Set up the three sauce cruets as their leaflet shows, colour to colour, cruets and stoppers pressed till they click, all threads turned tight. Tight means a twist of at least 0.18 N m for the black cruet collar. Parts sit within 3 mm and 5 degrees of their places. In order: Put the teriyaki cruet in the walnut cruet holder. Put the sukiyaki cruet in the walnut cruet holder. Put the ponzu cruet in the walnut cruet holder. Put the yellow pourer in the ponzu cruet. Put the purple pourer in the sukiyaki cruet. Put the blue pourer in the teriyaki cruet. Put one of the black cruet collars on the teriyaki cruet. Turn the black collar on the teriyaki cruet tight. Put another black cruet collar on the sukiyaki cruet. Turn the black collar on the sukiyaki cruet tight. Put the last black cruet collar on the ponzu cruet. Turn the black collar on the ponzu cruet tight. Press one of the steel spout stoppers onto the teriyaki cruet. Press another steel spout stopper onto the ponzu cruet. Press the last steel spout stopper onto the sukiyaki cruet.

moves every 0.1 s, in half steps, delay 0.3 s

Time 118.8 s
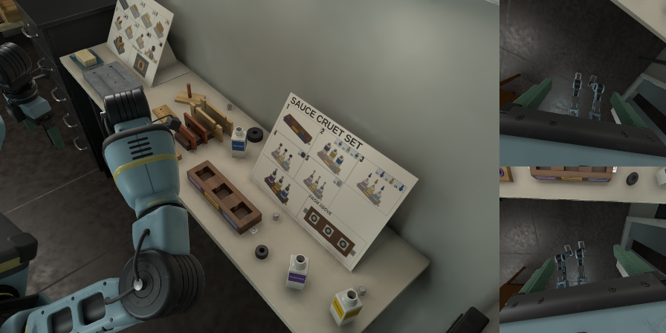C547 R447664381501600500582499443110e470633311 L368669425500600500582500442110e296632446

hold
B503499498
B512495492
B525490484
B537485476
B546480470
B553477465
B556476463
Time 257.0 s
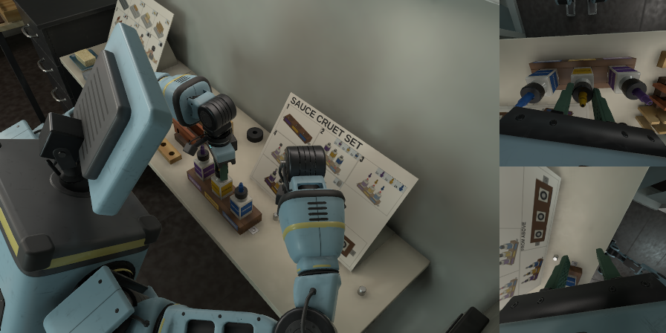C547 R527688372500600500470500405050e525655298 L481698423500600500470500595034e420657469

L500502500500562500500e500502500
L500502500500534500500
hold
hold
L500500500500478500510
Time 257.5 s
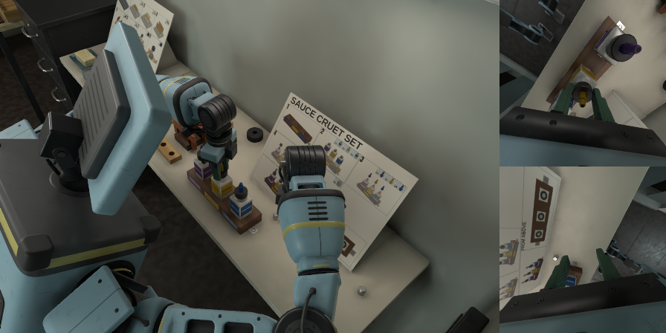C547 R527687372500600500470500405050e525655298 L481698423500600500545500589034e421660469

L500500500500452500500
L500502500500422500500
L500500500500402500500e497486499
L500500500502392499500
L500498500502390499500
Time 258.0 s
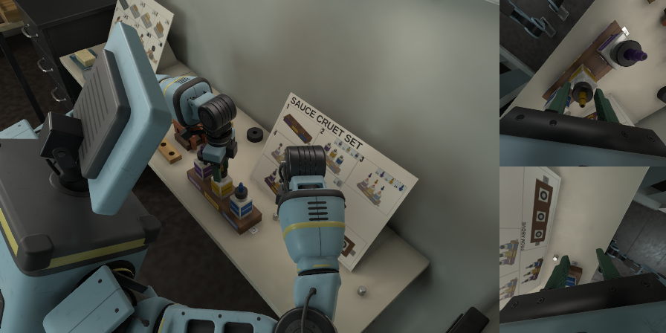C547 R527688372500600500470499405050e525655298 L481698423500600500524500597044e421659469

L499498498500392500500e496484499
L500500500500392500500
L501500502500388500500
L500502500500390500500e494484500
L500500500500390500500
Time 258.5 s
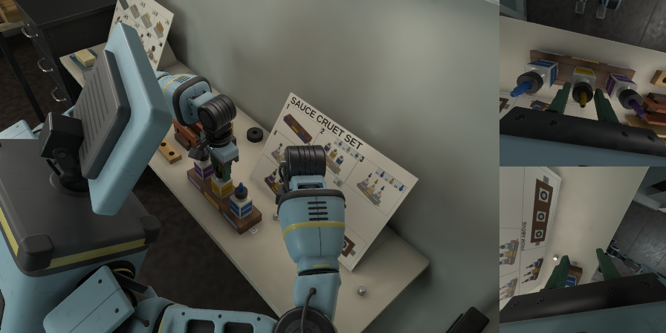C547 R527687372500600500470500405050e525655298 L481698423500600500431500572044e420656469

L500498500500390500500
L500500500500390500500e495482498
L500500500500388500500
L500500500500390500500e494478496
L500500500499392498500
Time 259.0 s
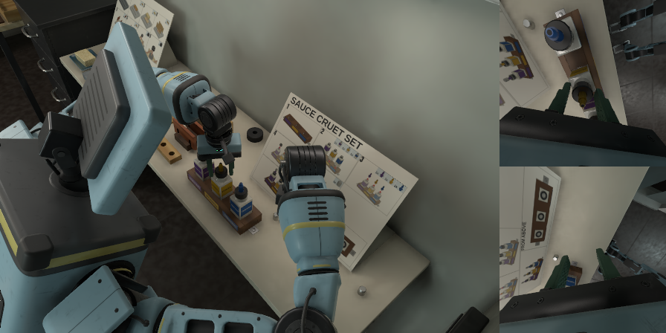C547 R527688372500600500470500405050e525655298 L481698423500600500402500478044e419652468

L501500502502390499500
L500500500500390500500e497478492
L500500500500390500500
L500498500500392500500
L500500500500390500500e495476491
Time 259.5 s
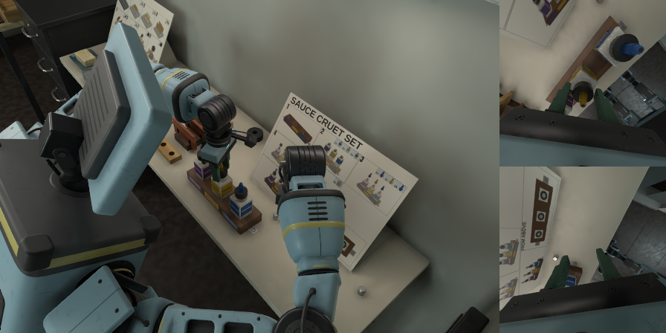C547 R527687372500600500470500405050e525655298 L481698423500600500469500405044e418647467

L500500500499390498500
L500498500499390498500
L500500500500388500500e494474489
L500500500500390500500
L500500500500390500500e493470486
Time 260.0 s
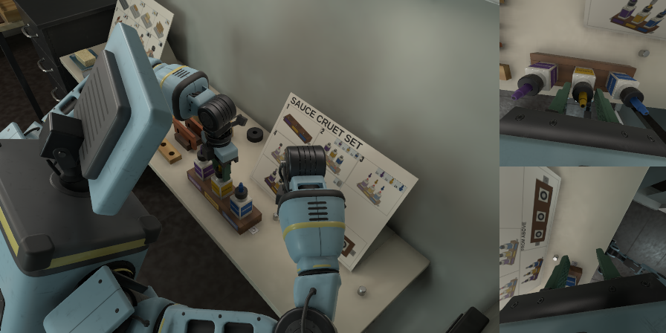C547 R527688372500600500470499405050e525655298 L481698423500600500565500424044e416641465

L500500500500392500500
L500498500499394498500
L500500500499412498500e494476487
L500500500500442500477
L500500500500490500500
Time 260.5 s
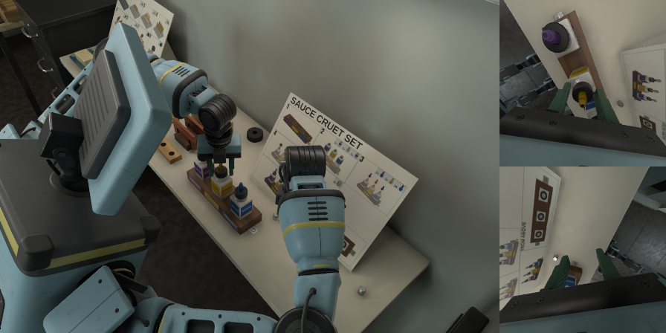C547 R527688372500600500470499405050e525655298 L481698423500600500599500516044e415634462

L500500500500536500500
L500500500500574500500
L500502500500598500500e505524513
L500502500500608500500
L500502500501610502500
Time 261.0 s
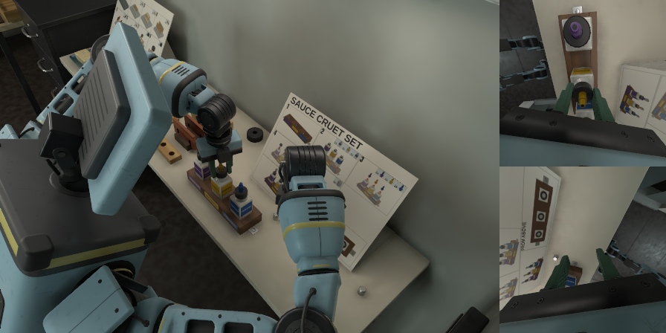C547 R527688372500600500470500405050e525655298 L481698423500600500595500531035e414631461

L500502500501610502500e506526513
L500502500500610500500
L498502501501612502500e505522509
L498502501501608502500
L498502501501610502500
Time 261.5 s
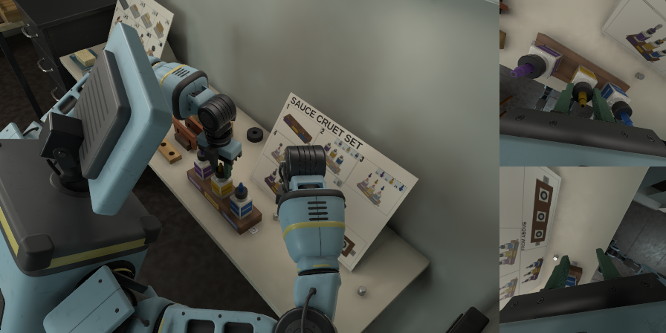C547 R527687372500600500470500405050e525655298 L481698423500600500577500436035e416639464

L498502501501610502500e508520504
L498502501501610502500
L498502501503608501500
L498502501500610500500e504518505
L498502501500610500500
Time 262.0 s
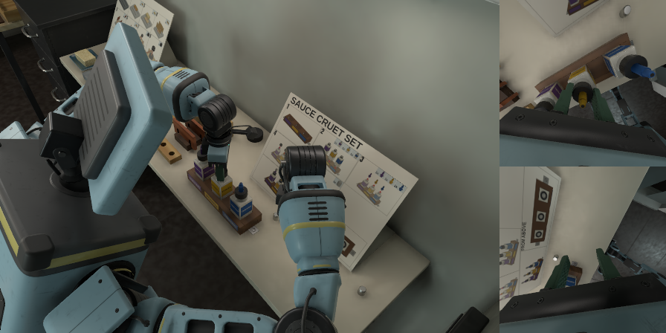C547 R527688372500600500470500405050e525655298 L481698423500600500485500401035e417645467

L498502501502610499500
L498502501502610499500e503516503
L498502501500610500500
L498502501500610500500
L498502501502610499500e504512501
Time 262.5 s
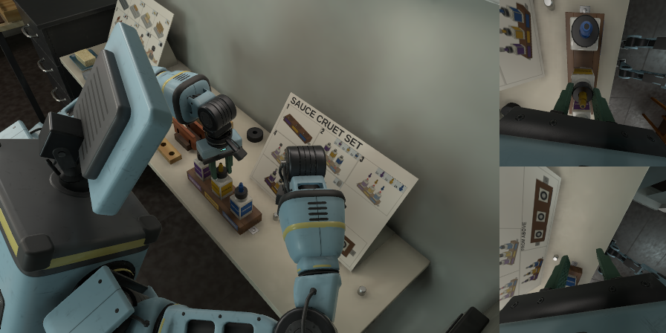C547 R527688372500600500470500405050e525655298 L481698423500600500408500462035e419651468

L500502500502610499500
L500502500500610500500
L500502500500610500500e503512501
L500502500500610500500
L500502500500608500500
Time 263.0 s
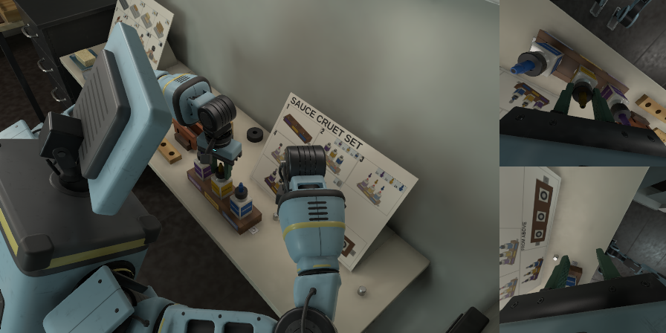C547 R527687372500600500470500405050e525655298 L481698423500600500419500559035e420655469

L500502500500610500500e501512502
L500502500500608500500
L500502500500588500500
L500502500500562500500
L500502500500534500500
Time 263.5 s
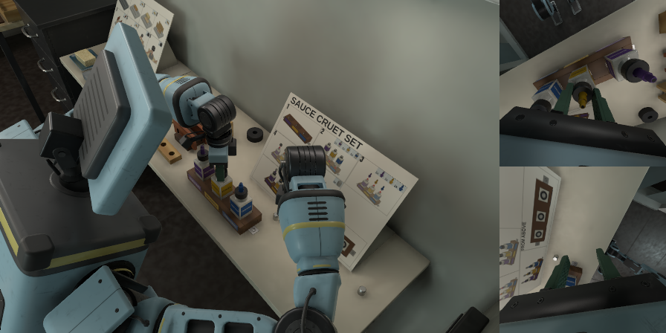C547 R527688372500600499470499405050e525655298 L481698423500600500509500600035e420659469

hold
hold
L500502500500476500510e501492497
L500502500500450500500
L500502500500424500500
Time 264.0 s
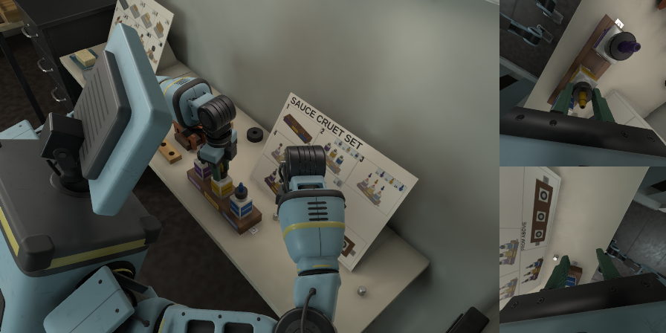C547 R527687372500600500470500405050e525655298 L481699423500600500546500589035e421661469

L499500498500402500500e499490498
L502498499500392500500
L500498500500390500500e494480500
L500500500500390500500
L500500500500392500500
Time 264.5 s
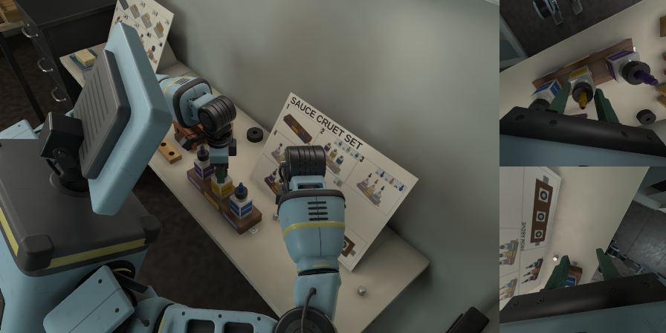C547 R527688372500600499470499405050e525655298 L481699423500600500484500599045e421659469

L500500500500392500500e497488499
L500500500500390500500
L500500500500390500500e495480498
L500500500500390500500
L501498502502390499500
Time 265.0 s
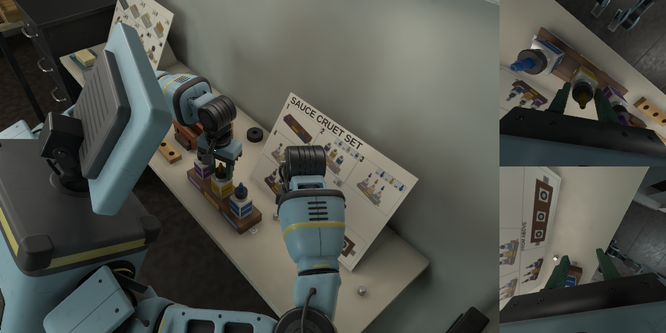C547 R527687372500600500470500405050e525655298 L481699423500600500408500538045e420655469

L500500500500390500500e495482498
L500500500500392500500
L500498500500392500500
L500500500500390500500e494478496
L500500500499390498500
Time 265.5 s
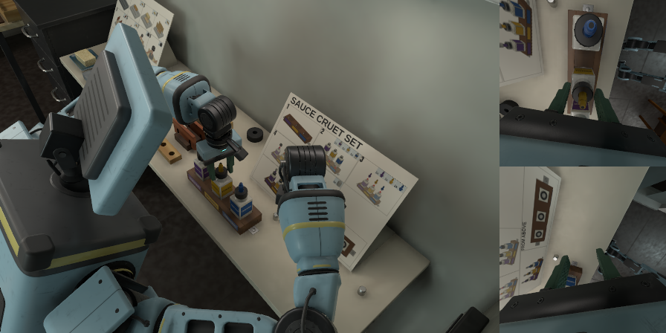C547 R527687372500600500470500405050e525655298 L481699423500600500420500440045e419651468

L500500500500392500500
L500500500500390500500e495478493
L500500500500390500500
L500500500500392500500e493474492
L500500500500392500500
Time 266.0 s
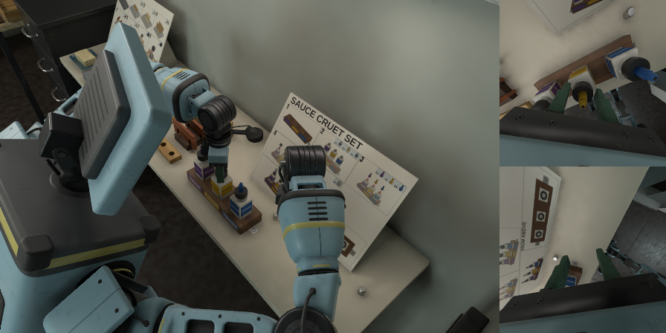C547 R527688372500600500470500405050e525655298 L481699423500600500510500400045e417646467

L500498500499392498500
L500500500499390498500e494474489
L500500500500390500500
L500500500500390500500
L500500500500394500500e495474485
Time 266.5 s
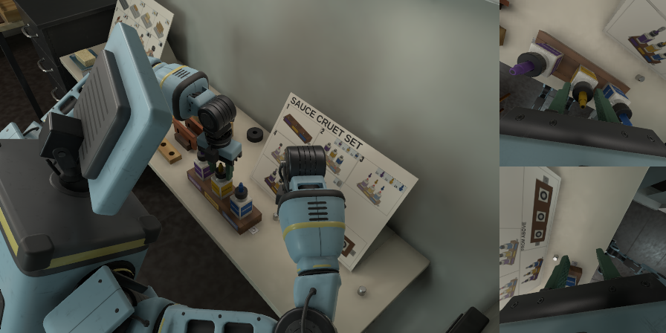C547 R527688372500600500470499405050e525655298 L481699423500600500590500456045e416639465

L500498500500414500500
L500498500500442500477
L500500500500488500500
L501500502500536500500e499506504
L500502500500574500500
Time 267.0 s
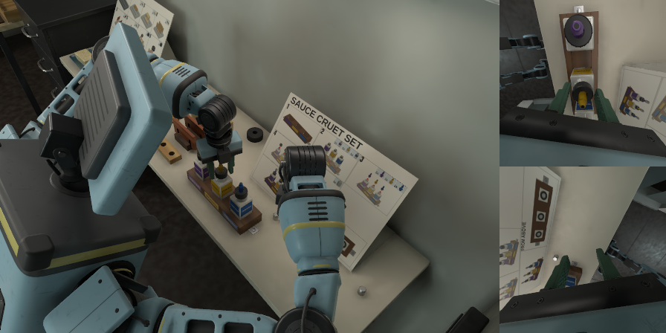C547 R527688372500600500470500405050e525655298 L481699423500600500590500544044e415632461

L500502500500596500500
L500502500500604500500e501524516
L500502500500606500500
L500502500500608500500
L500502500500606500500e504524511
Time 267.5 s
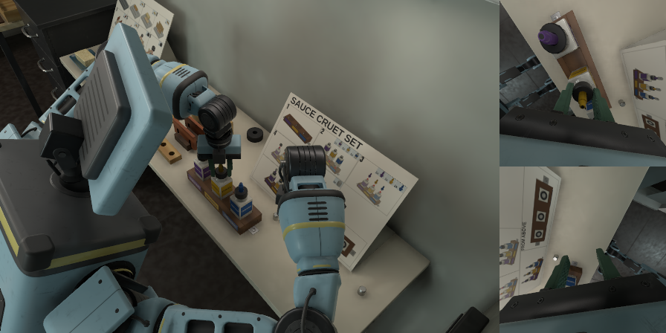C547 R527687372500600500470500405050e525655298 L481699423500600500600500493035e415636463

L500502500500606500500
L500502500500606500500e505520507
L500502500500606500500
L498502501501606502500
L498502501501608502500e505522507
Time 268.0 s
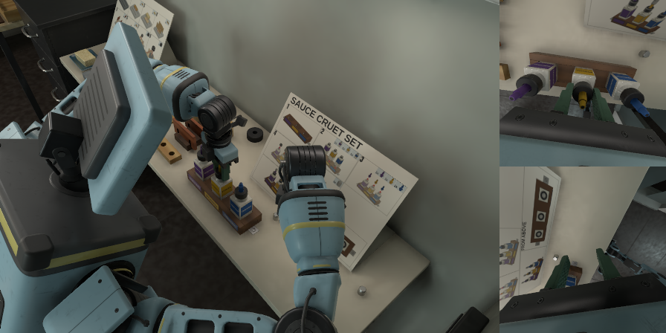C547 R527688372500600500470500405050e525655298 L481699423500600500548500412035e417642466

L498502501501608502500
L498502501501606502500e503514503
L498502501501604502500
L498502501500606500500
L498502501500608500500e505516502
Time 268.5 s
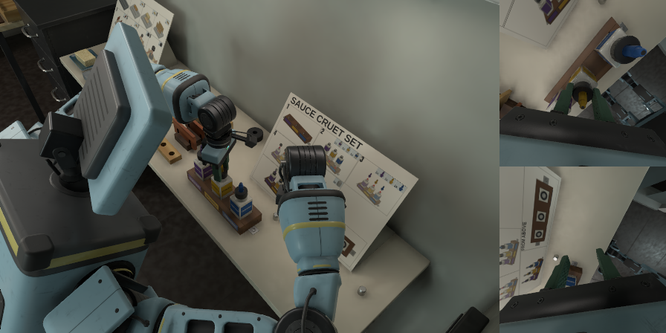C547 R527688372500600500470500405050e525655298 L481699423500600500453500412035e418648468

L500502500501608502500
L500502500500608500500
L500502500500606500500e501516504
L500502500501604502500
L500502500500586500500
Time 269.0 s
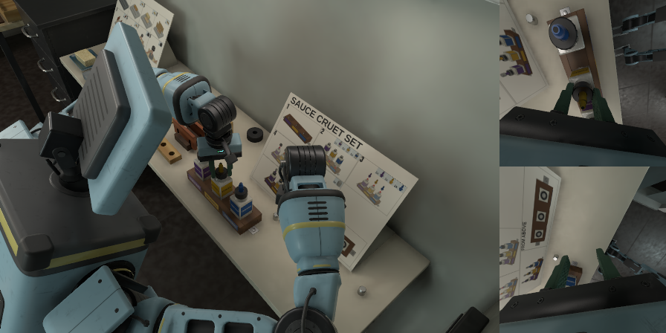C547 R527687372500600500470500405050e525655298 L481699423500600500400500491035e419652468

L500502500500564500500
L499502498500538500500
hold
hold
hold
